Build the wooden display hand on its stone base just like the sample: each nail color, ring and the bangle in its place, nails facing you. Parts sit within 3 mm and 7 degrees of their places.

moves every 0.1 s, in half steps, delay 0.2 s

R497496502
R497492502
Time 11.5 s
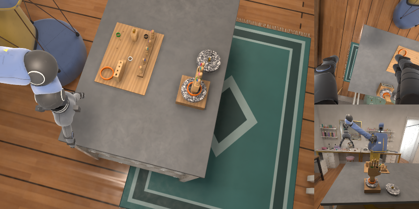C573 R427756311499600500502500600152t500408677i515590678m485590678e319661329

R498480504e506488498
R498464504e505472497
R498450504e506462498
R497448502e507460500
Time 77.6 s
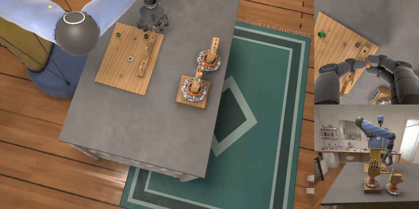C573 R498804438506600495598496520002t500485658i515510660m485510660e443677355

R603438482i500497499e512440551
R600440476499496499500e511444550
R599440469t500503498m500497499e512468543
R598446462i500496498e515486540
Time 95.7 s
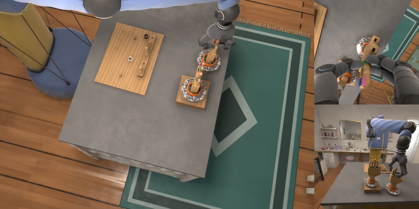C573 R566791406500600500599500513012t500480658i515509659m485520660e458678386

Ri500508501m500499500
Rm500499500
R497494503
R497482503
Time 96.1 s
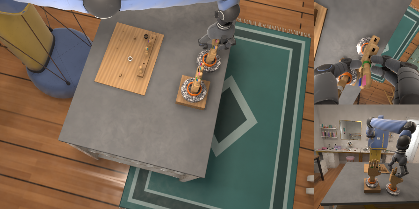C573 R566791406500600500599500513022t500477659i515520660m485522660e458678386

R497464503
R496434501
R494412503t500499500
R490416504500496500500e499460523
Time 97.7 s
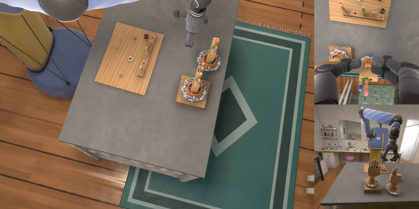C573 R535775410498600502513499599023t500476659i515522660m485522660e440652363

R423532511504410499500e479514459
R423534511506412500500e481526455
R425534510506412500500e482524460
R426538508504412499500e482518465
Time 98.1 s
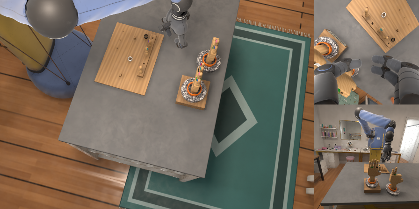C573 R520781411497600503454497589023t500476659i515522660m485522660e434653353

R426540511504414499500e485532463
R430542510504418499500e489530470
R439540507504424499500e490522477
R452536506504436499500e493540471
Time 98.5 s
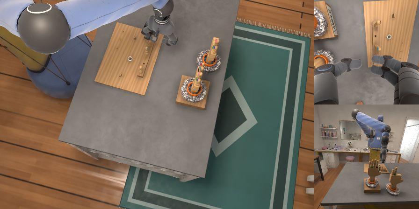C573 R504790413496600504408495540023t500476659i515522660m485522660e429658344

R464534506503452500500e497546473
R479528503503472500500e501532486
R488520505e503516497
R493508504500498500500e503510500
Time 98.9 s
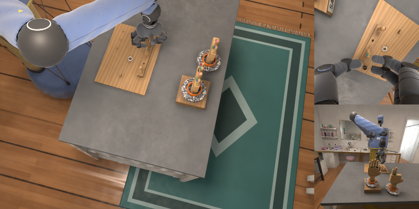C573 R491800414495600505402496483023t500476659i515522660m485522660e427664339

R497500503
hold
hold
hold
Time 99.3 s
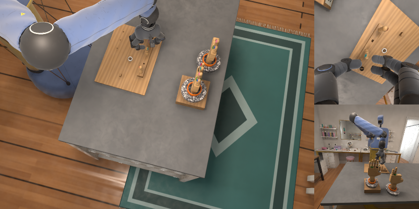C573 R489803414494600505403496478023t500476659i515522660m485522660e427666339

hold
R500496503
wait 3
R499508501
R499518501
R499528501
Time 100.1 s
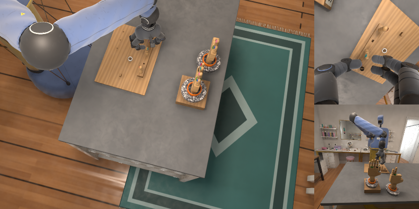C573 R490803414494600505403496478023t500476659i515522660m485522660e428666339

R500532500t500505500i500496500m500496500
R499530501i500495500m500495500
R500522503t500505500i500495500m500495500
R500514503t500504500i500495500m500495500
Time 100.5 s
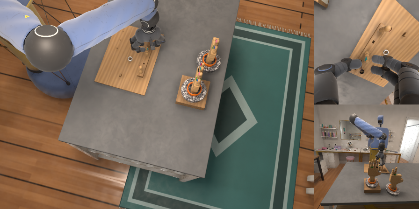C573 R490809414494600505403495478021t500477659i515521660m485521660e429670339

R497510503i500495500m500495500
R497504503t500503500i500495500m500495500
R499500501t500504500i500495500m500495500
Rt500504500i500495500m500495500
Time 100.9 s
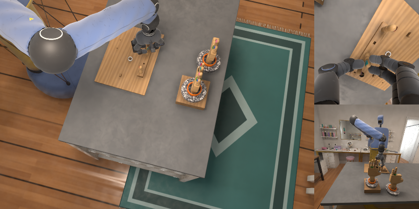C573 R490813414494600505403496478010t500483659i515515660m485515660e430673339

Rt500500499i500499499m500499499
Rt500501498i500499498m500499498
Rt500502497i500498498m500498498
hold
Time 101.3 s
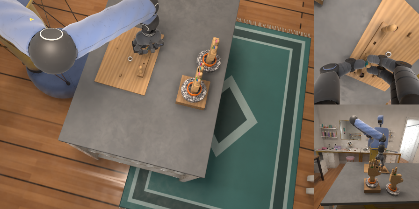C573 R490814414494600505403496478003t500485659i515511661m485511661e430673339

Rt500503499i500497499m500497499
R497494503
R497480503
R500464503500502500500e494480500
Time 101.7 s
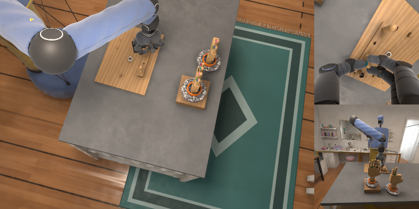C573 R490814414494600505403496478002t500486658i515510659m485510660e430673339

R508446506499510501500t500503499e497468508
R521434511499522501500
R542434519496548501500
R561440520493572501500
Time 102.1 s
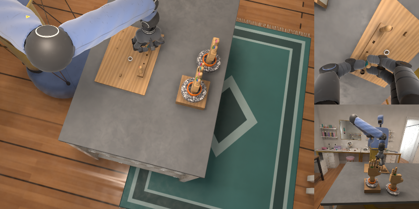C573 R490807414494600505402495482002t500486658i515510660m485510660e429668339

R577444522493584501500e532496541
R584446521494590500500e535500544
R586450516494592500500e535506544
R584452512493592498500e536510545
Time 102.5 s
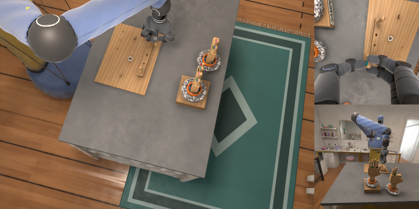C573 R503794418496600503405495530002t500486658i515510660m485510660e433665345

R585454509494592497500e534492555
R586456505494592497500e534482564
R586458502496592496500e535488565
R586462499496592496500e533486568
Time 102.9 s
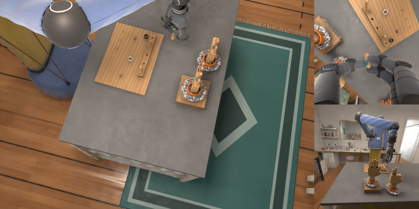C573 R523784420498600502448498585002t500486658i515510660m485510660e440664356

R585462495497592494500e534500564
R585462492497592494500e534500569
R584466485497590494500e534508572
R583468484496590493500e535514576
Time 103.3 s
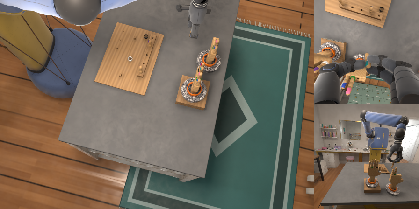C573 R543775420500600499517500599002t500486658i515510660m485510660e447661370

R579474482498588491500e535520576
R571478483498582491500e534534572
R556488481499570493500e533544562
R542496483500554494500e525536553
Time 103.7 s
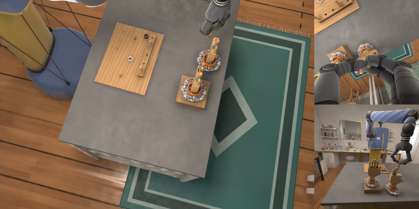C573 R562769416503600497576500565001t500486658i515510660m485510660e454662386

R525504488499534496500e517524542
R513506496499516496500e513518529
R504502499
R499498501499500499500
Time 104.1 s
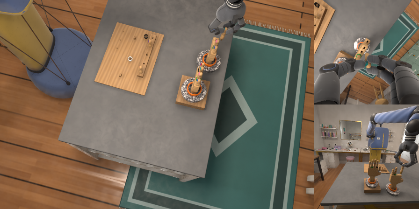C573 R572768412504600496596497528001t500486658i515510660m485510660e459668397

hold
R497498503499500499500
hold
hold
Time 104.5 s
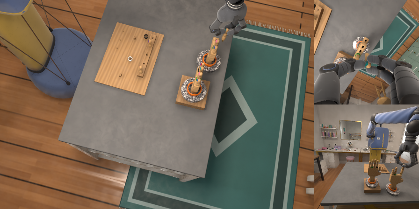C573 R573769412505600495597497526001t500486658i515510660m485510660e459668398

hold
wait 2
R494498503
hold
hold
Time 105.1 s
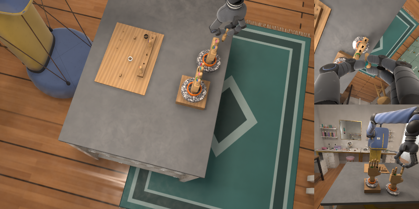C573 R573769411505600495597496526001t500486658i515510660m485510660e459668397

R497496503
hold
R491498502
R483498499501500501500
